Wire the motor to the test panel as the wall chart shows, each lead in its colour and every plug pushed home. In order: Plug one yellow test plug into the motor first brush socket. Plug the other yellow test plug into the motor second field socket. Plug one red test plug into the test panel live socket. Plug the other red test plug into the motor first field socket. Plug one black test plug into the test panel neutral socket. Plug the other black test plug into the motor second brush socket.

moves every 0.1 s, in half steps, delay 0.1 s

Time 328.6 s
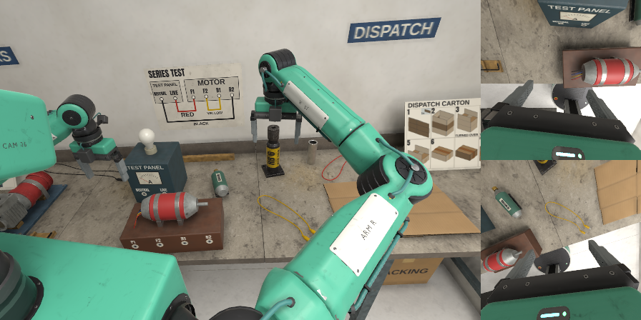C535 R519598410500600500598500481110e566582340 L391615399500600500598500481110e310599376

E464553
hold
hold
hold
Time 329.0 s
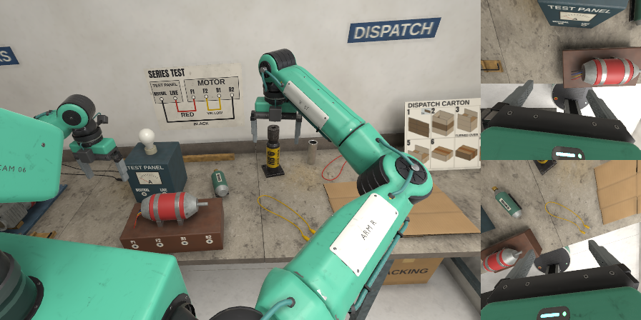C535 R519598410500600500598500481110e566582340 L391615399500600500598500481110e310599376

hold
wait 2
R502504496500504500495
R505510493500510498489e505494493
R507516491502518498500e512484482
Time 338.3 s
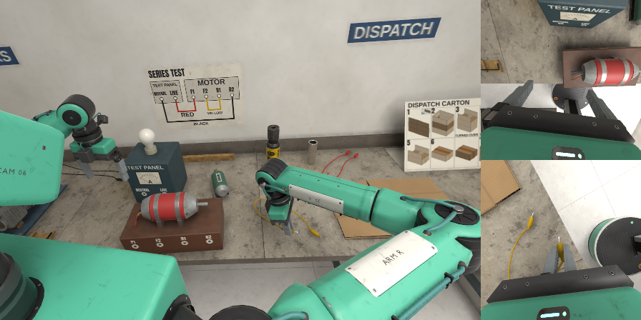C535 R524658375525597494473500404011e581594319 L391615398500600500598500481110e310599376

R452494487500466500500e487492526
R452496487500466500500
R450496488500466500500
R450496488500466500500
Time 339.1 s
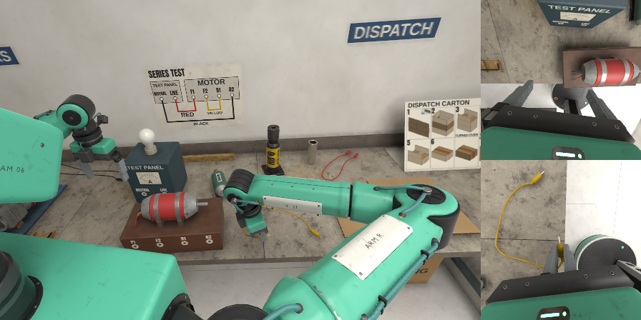C535 R503656370525597507524501403011e574593330 L391615398500600500598500481110e310599376

R446498490500466500500
R446496490500466500500
R446496490500466500500
R447498492500466500500e468494538
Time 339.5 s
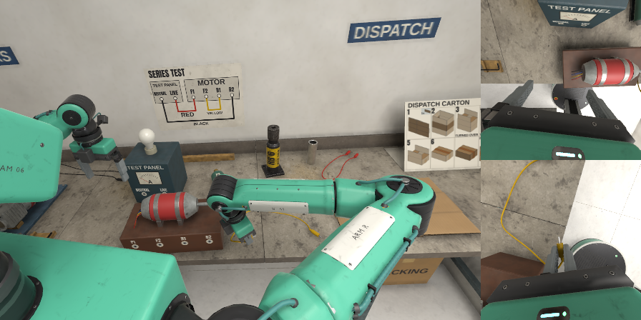C535 R492656368523597513548500412011e568593338 L391615399500600500598500481110e310599376

R447498492500466500500
R447498492500466500500
R447500492500466502500
R445504492500466502500
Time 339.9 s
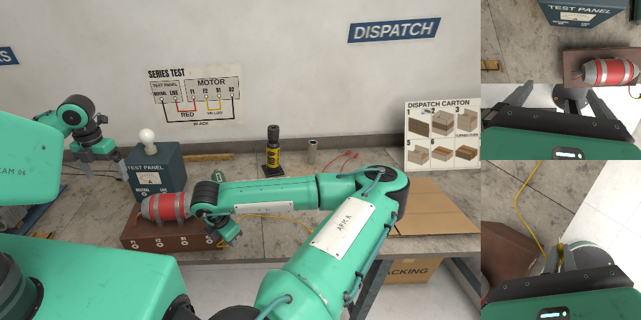C535 R480656366519597518568500427011e561592346 L391615399500600500598500481110e310599376

R443506493500466500500
R441508495500466500500
R441510497500466500500
R443514497500466500500
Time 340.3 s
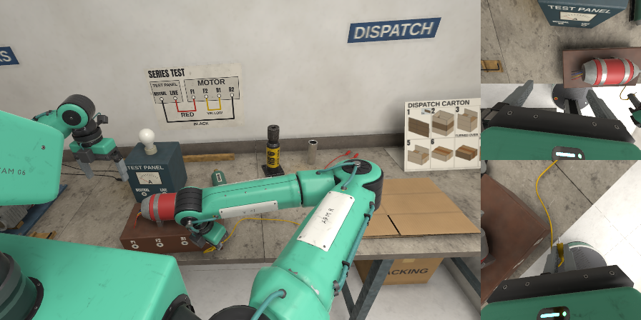C535 R468657365514597522584500446011e551593353 L391615399500600500598500481110e310599376

R443516497500466502500
R445516494500466502500
R445518496502464500500
R449518496502464500500
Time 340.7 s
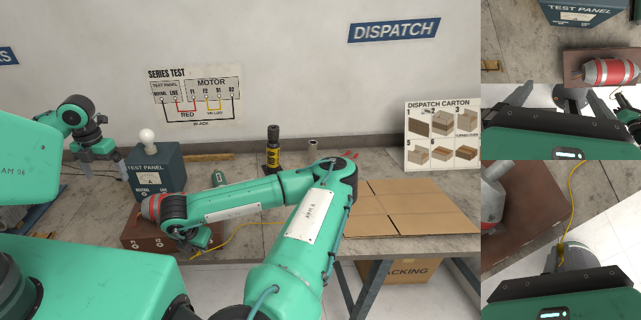C535 R456661364508597525595500470011e542596359 L391615399500600500598500481110e310599376

R453520497500466502500
R462522498500470502500
R470522499500474500500
R478520499500480500500
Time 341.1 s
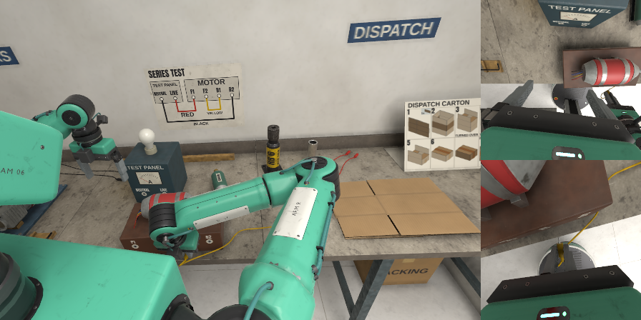C535 R446666364501597526600500493011e536598363 L391615399500600500598500481110e310599376

R484514498500486500500
R492508497
hold
R502498498
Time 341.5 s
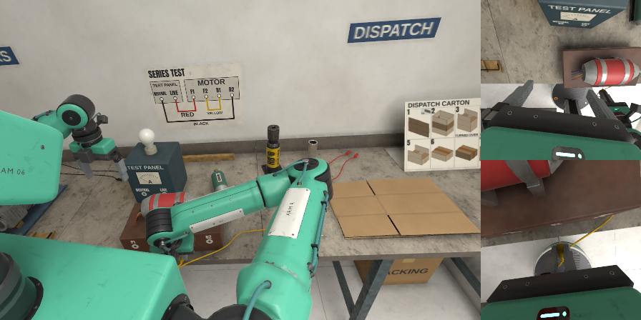C535 R443669364500597526600500502011e534599363 L391615399500600500598500481110e310599376

hold
hold
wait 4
R504500498
hold
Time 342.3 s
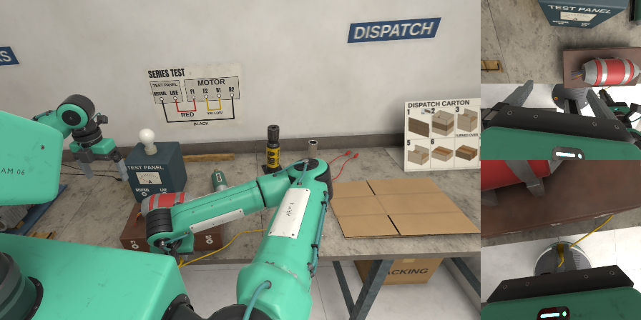C535 R444669364500597526600500502011e534599363 L391615399500600500598500481110e310599376

R502498498
hold
hold
R500498502
R500498504
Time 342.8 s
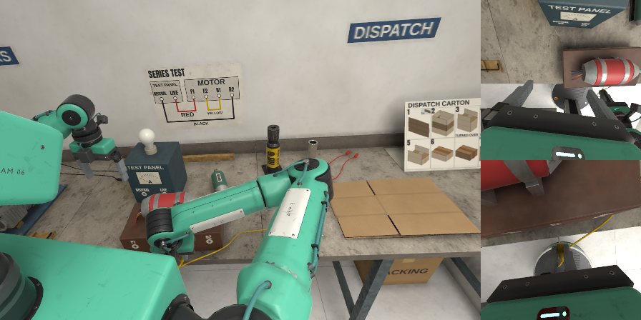C535 R444669364500597526600500502011e534599363 L391615399500600500598500481110e310599376

R503498508
R503498512500498500500
R502498514
R502496514
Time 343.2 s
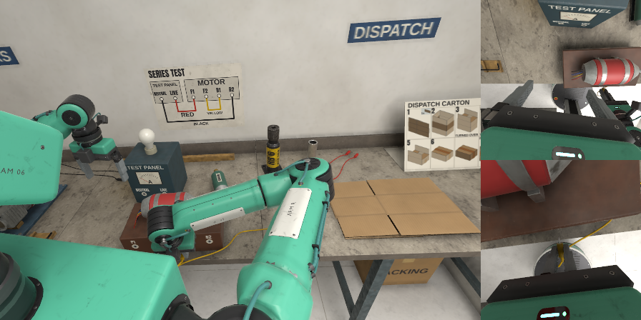C535 R444669367499597526600500503011e535599363 L391615399500600500598500481110e310599376

R501496510
R501498506
hold
R502498500
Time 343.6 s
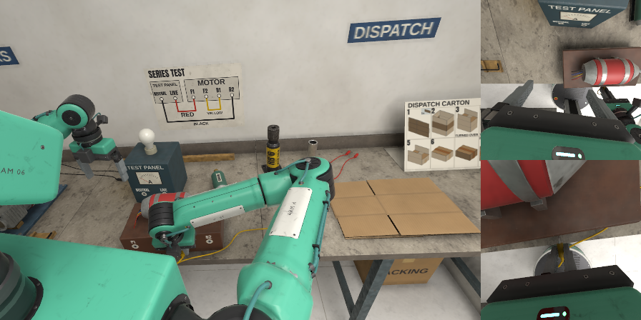C535 R444668369499597526600500503011e535598363 L391615399500600500598500481110e310599376

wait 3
R502498500
R500498502
R500498504
R500498504
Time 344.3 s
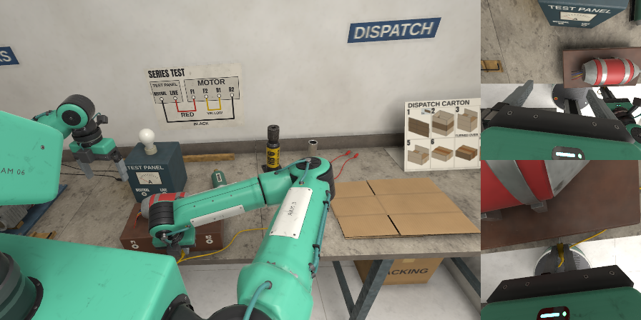C535 R444668369499597526600500503011e535598363 L391615399500600500598500481110e310599376

R500498504
R500498502
R502496504
R502496504
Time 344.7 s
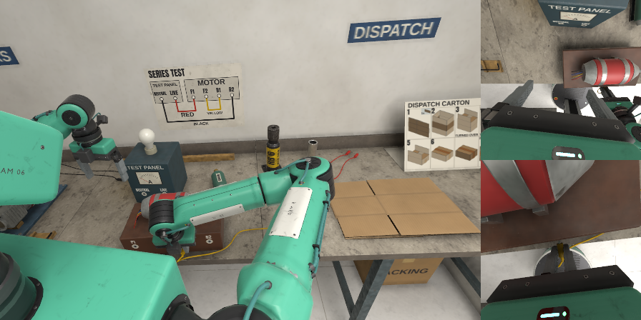C535 R444668370499597525600500503011e535598363 L391615399500600500598500481110e310599376

hold
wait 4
R500496504
R501496508
R501496510
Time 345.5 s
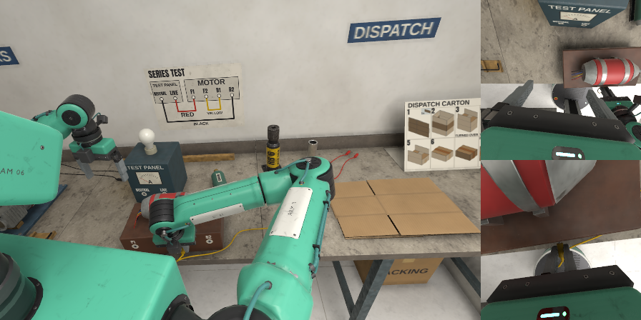C535 R443668371499597525600500503011e535598363 L391615399500600500598500481110e310599376

R501496510
R501496510
R501496512
hold
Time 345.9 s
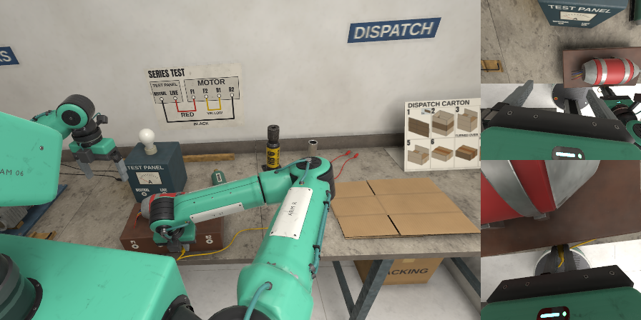C535 R443668372500597524600500503011e535598363 L391615398500600500598500481110e310599376

hold
hold
R503496506
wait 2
R501496508
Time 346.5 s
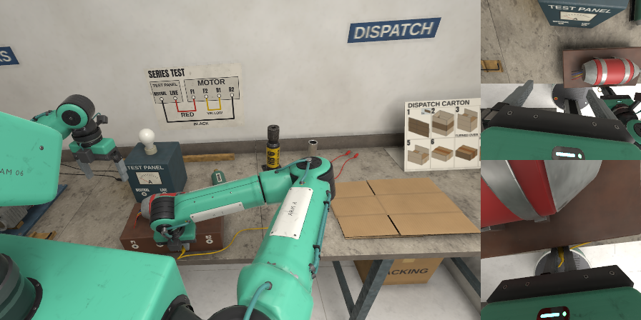C535 R443668372499597524600500503011e535598363 L391615398500600500598500481110e310599376

hold
R501496508
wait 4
R501496510
hold
R501496512
hold
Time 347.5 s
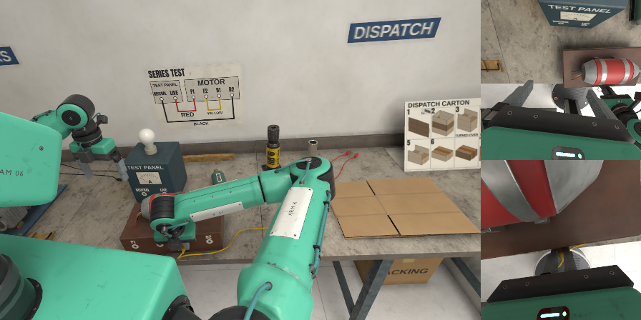C535 R443668373500597524600500503011e535598363 L391615398500600500598500481110e310599376

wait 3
R501496508
R502496504
R502496502
R502496498
hold
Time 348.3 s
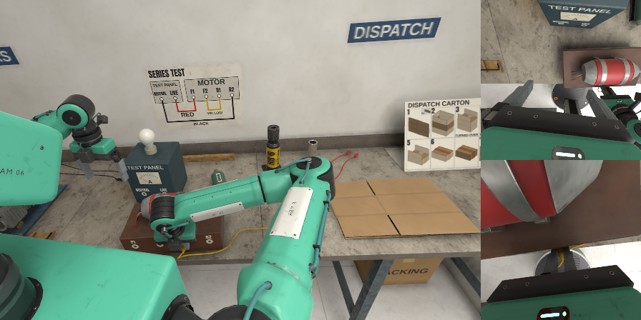C535 R443668373499597525600500503011e535598363 L391615399500600500598500481110e310599376

hold
hold
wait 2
R502496498502500502521
hold
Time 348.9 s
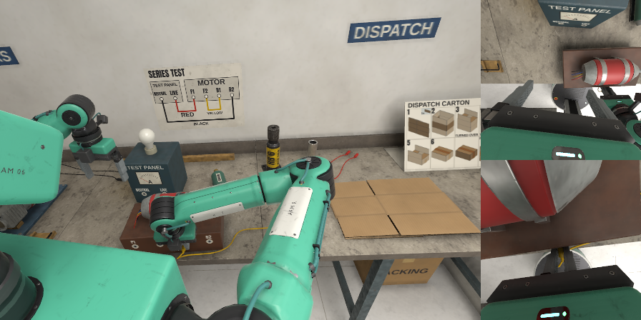C535 R443668373499597525600500503011e535598363 L391615399500600500598500481110e310599376

hold
hold
hold
hold
R501484494
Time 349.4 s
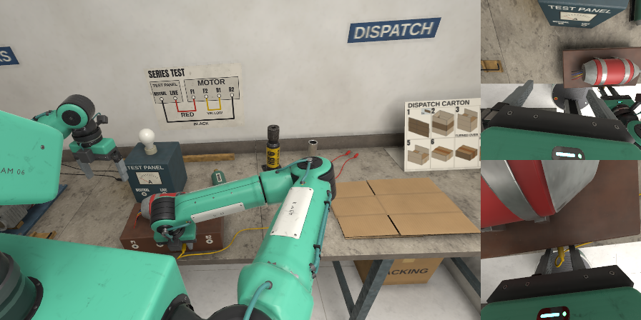C535 R444668373499597526600501503032e535598363 L391615399500600500598500481110e310599376

R501468490
R503456488500504500500e500470500
R507452487500508500500
R518452486500516500500
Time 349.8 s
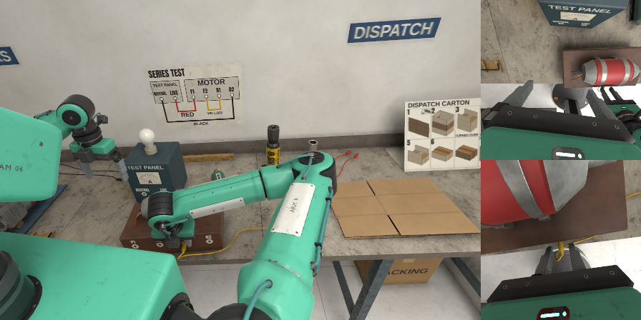C535 R444660371499597526600501500032e536592363 L391615399500600500598500481110e310598376

R532460484500526500500
R545464485500532500500
R550472484500534500500
R554478484500534500500
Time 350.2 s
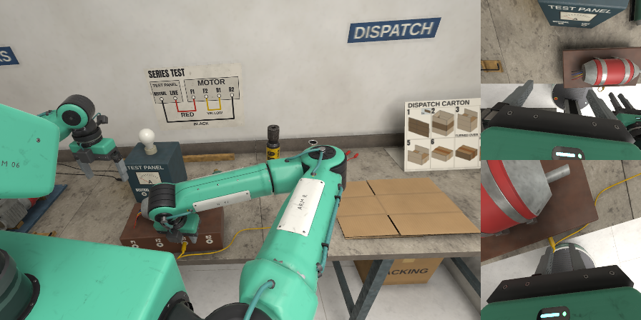C535 R452652368505597526598501478032e542588360 L391615399500600500598500481110e310599376

R555486486500534498500
R553494486500534498500
R551498490500532500500
R552500494500532500500
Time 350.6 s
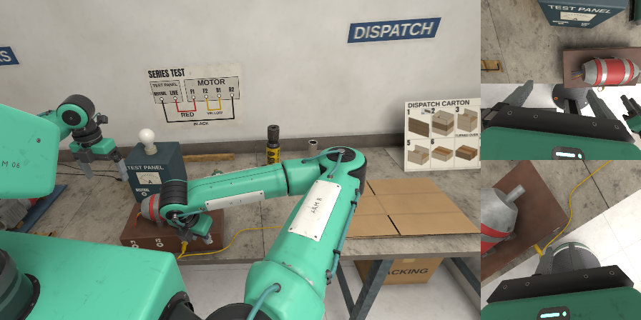C535 R464651366511597524589501455032e550588355 L391615399500600500598500481110e310599376

R552500498500534500500
R555500504500534500500
R557500507500532500500
R559500509500532500500
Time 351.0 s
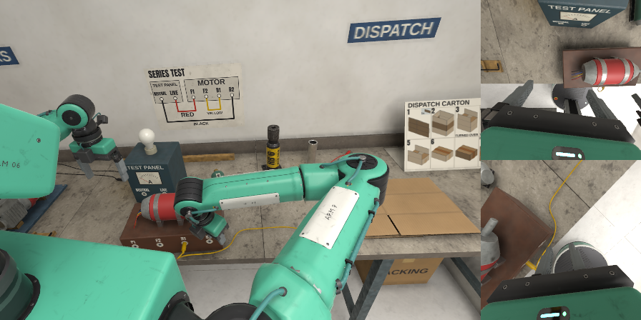C535 R475651367516597520576501435032e558589348 L391615399500600500598500481110e310599376

R559500509500534500500e536496464
R562500513500534500500
R562500515500532500500
R562500517500534500500
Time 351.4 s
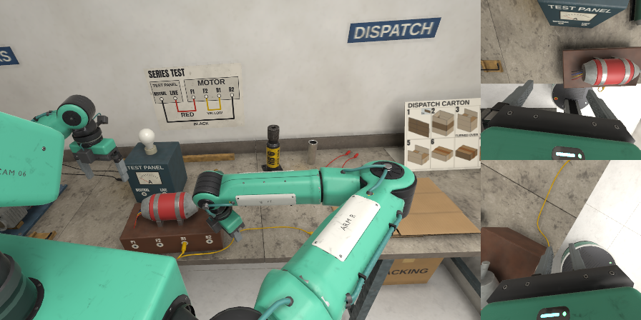C535 R488651371520597515557501418032e567588340 L391615399500600500598500481110e310599376

R564502515500534498500
R566502516500534498500
R566502516500532500500
R567502518500532500500
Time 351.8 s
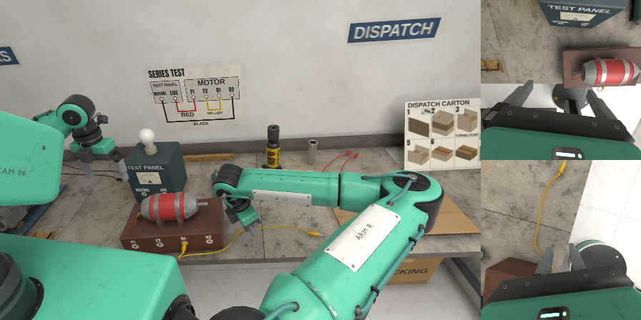C535 R502652375524597509535500406032e573589332 L391615399500600500598500481110e310599376

R567502518500532500500
R568502516500534500500
R570502514502534500500e518496468
R570504514502530500500
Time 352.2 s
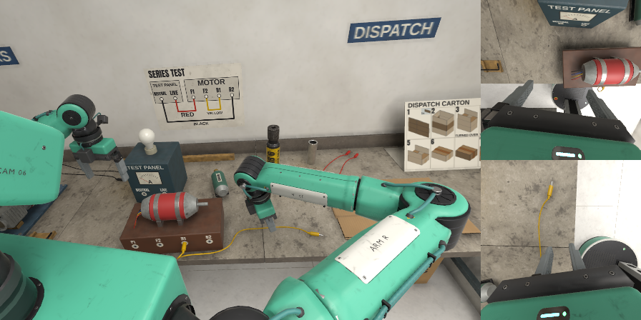C535 R517653379525597503511500401032e578590324 L391615399500600500598500481110e310599376

R570508514500526500500
R572518514500524498500
R574526514500522498500
R576534513500520500500
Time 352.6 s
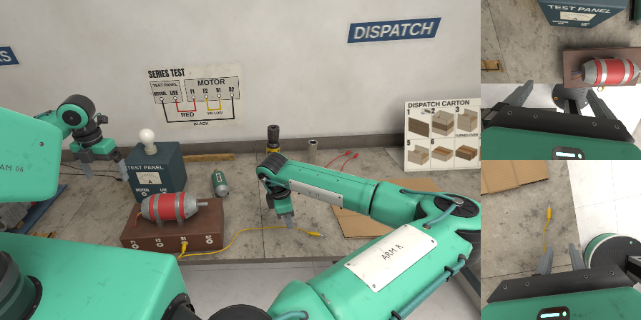C535 R532657383526597498492500400032e582591317 L391615398500600500598500481110e310599376

R576538513502520500500
R572538512502518500500
R564534511500516500500
R547526509500512498500
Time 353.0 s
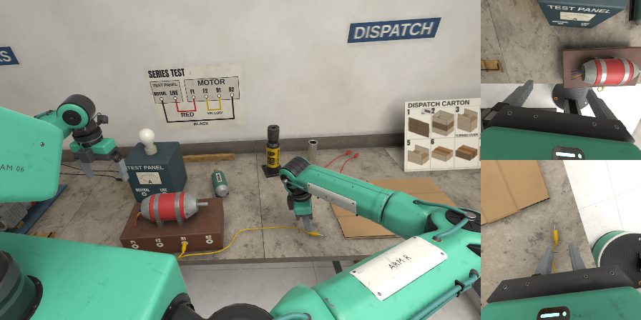C535 R547665386525597494479500402032e584594313 L391615398500600500598500481110e310599376

R533518506502508498500
R516508502502504500500
R506500497
hold
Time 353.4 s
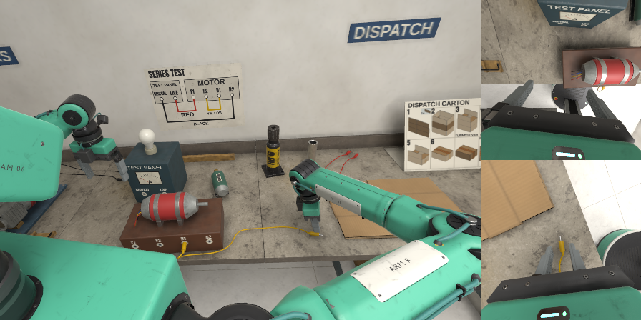C535 R552668387525597494475500403032e585595312 L391615398500600500598500481110e310599376

hold
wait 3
R496498500
hold
hold
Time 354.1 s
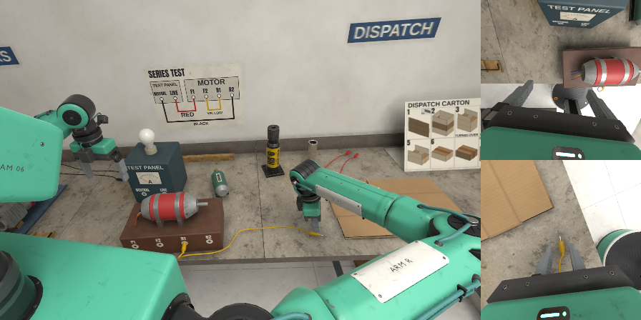C535 R552668388525597494475500403032e584595312 L391615398500600500598500481110e310599376

hold
R500502498
R498508498
R498514498500502500500
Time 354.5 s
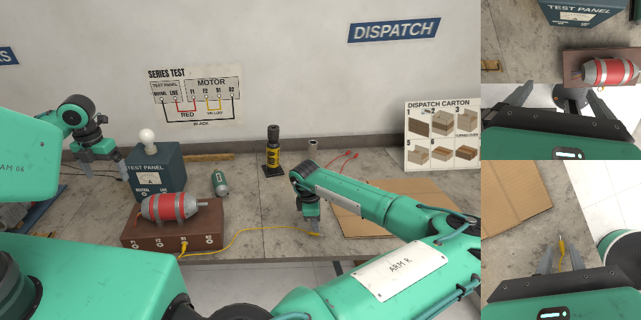C535 R552669388525597494475500403032e584596312 L391615398500600500598500481110e310599376

R498520498
R496526498
R496530498
R496528500500502500500e494506515
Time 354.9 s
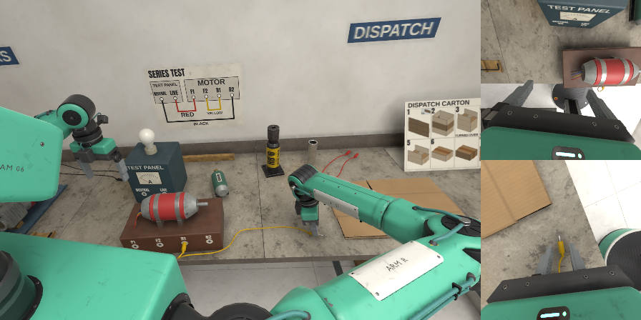C535 R551674388525597494474500403032e584598313 L391615398500600500598500481110e310599376

R496524500
R496514498
R498510498
R500504498500500500500
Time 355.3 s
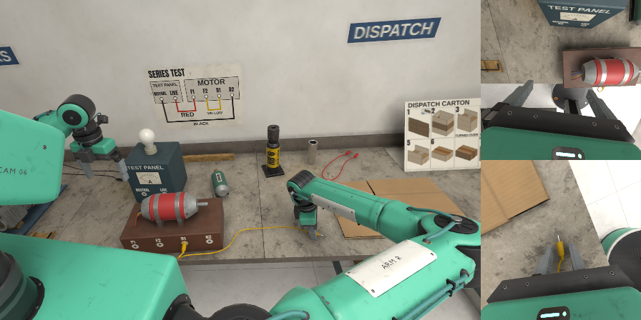C535 R551679388525597493473500404032e583599315 L391615399500600500598500481110e310599376

hold
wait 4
R498500498500500500467
hold
hold
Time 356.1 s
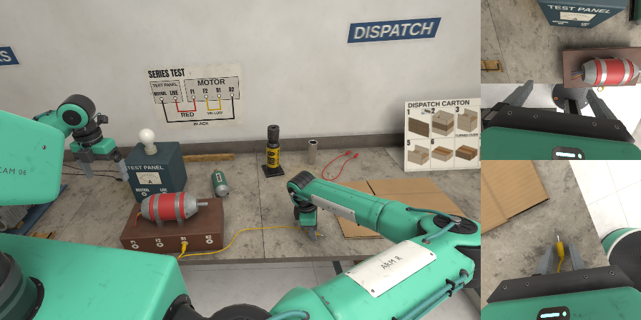C535 R551679388525597493473500404022e583599315 L391615398500600500598500481110e310599376

R500498498
hold
hold
R500482498
R500466498
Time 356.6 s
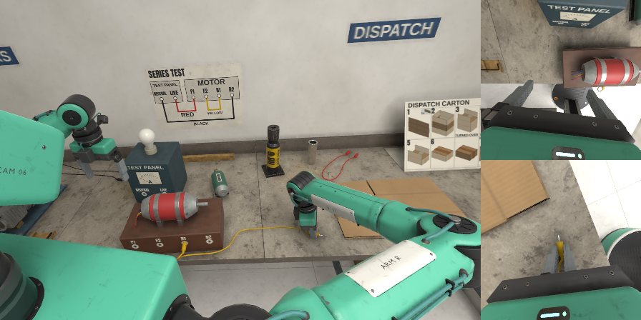C535 R551679388525597493473500404011e583598314 L391615398500600500598500481110e310599376

R498456498500496500500
R494454497500490498500
R483454494500480498500
R468458488500470500500
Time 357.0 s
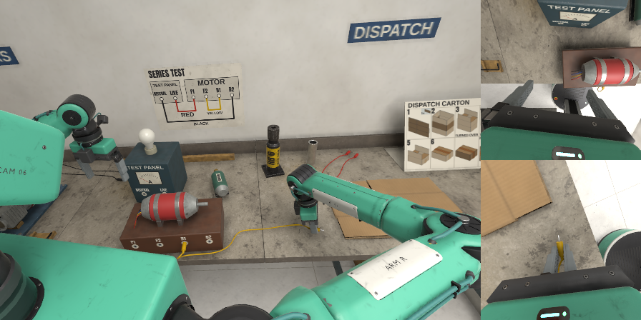C535 R550670387525597495479500402011e584595313 L391615398500600500598500481110e310599376

R451464479500466500500
R438468473500466500500
R428474470500466500500
R422480469500468500500e492490519
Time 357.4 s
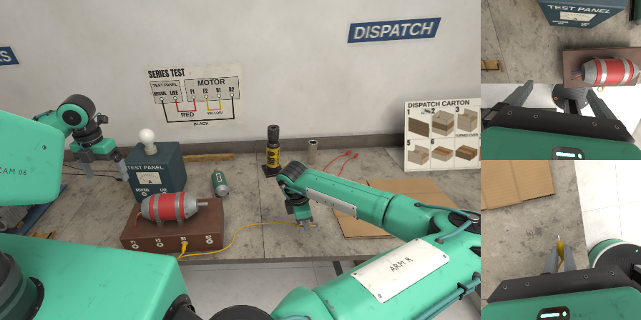C535 R539663383526597501504500400011e584593313 L391615398500600500598500481110e310599376

R418482467500466502500
R420486469500466502500
R426490470498466500500
R428494472498466500500
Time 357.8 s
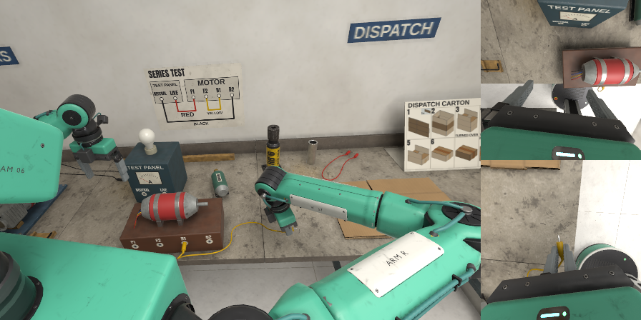C535 R522659376525597508529501404011e582592317 L391615398500600500598500481110e310599376

R431494474500468500500
R431494474500466500500
R431494474500466500500e479494541
R429496474500466500500
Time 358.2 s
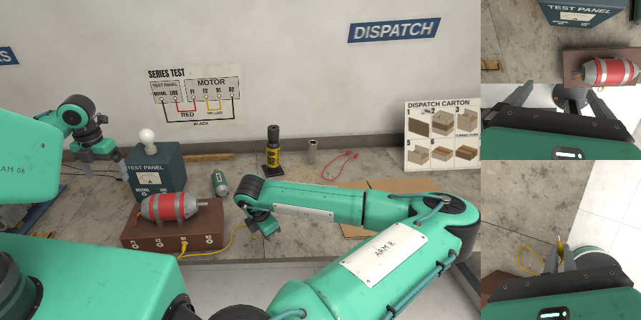C535 R507658370522597514551500414011e578592325 L391615398500600500598500481110e310599376

R427498474500466500500
R425498475500466502500
R425498477500466502500
R425498479500466500500
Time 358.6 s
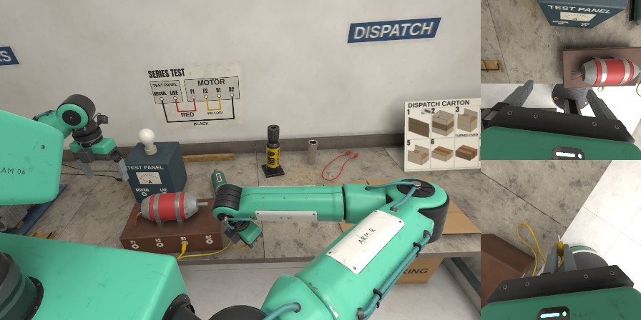C535 R492658365518597519571501430011e570592335 L391615399500600500598500481110e310599376

R425500481500466500500
R421500481500466500500
R420498483500468500500e441498561
R418498485500468500500
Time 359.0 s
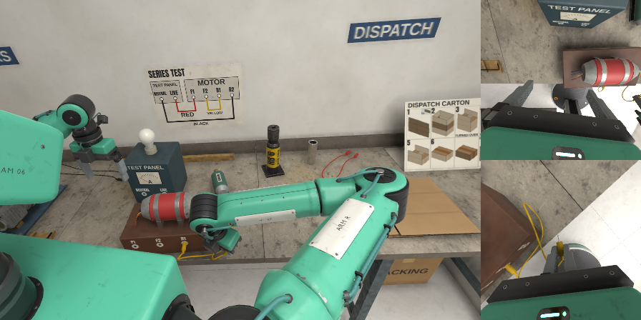C535 R475658360513596523587500450011e558593348 L391615399500600500598500481110e310600376

R412500488498468500500
R408502489498468502500
R404504491500470502500
R401506493502470502500
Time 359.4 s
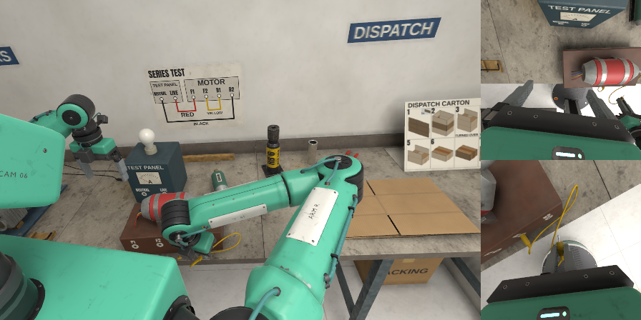C535 R456659358507597524596500472011e540594360 L391615399500600500598500481110e310600376

R403508499500470500500
R406510505500470500500
R413518514500472502500
R424524521500478502500
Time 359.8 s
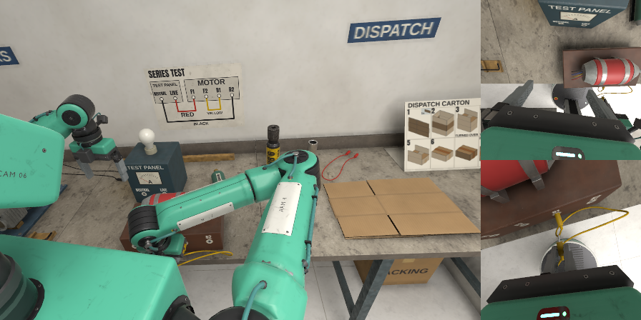C535 R435661358502597526600499493011e521596368 L391615399500600500598500481110e310600376

R440532523500486502500
R457532525
R477522527
R493506527
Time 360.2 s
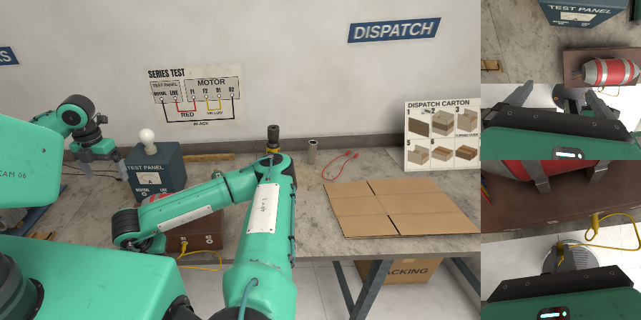C535 R423668363500597525600500502011e513600370 L391615399500600500598500481110e310600376

R500498518
R503498506
hold
hold
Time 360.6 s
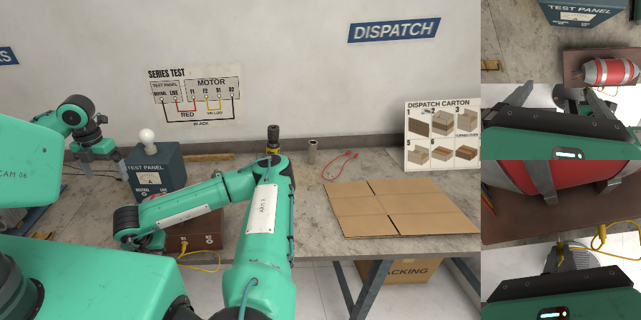C535 R423668367499597526600500502011e513600370 L391615399500600500598500481110e310600376

hold
hold
hold
R504498496
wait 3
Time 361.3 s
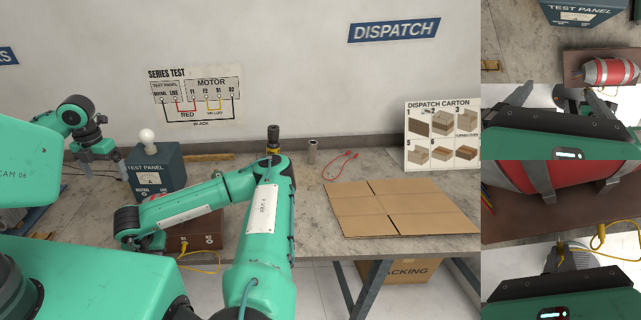C535 R423668366499597526600500502011e513600370 L391615399500600500598500481110e310600376

R502500502
R504500504500498500500
R504500504
R504498504
hold
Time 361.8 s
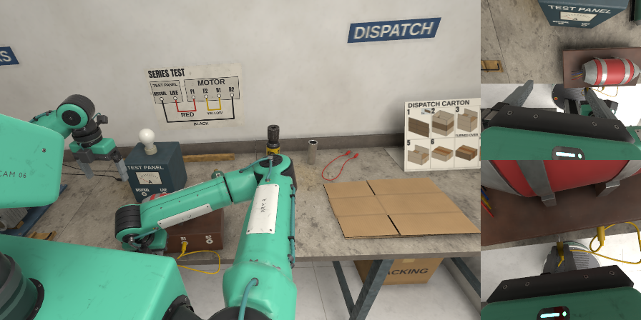C535 R424668367499597526600500503011e514600370 L391615399500600500598500481110e310600376

R502498500
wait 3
R500498500
R498498502
R498498504
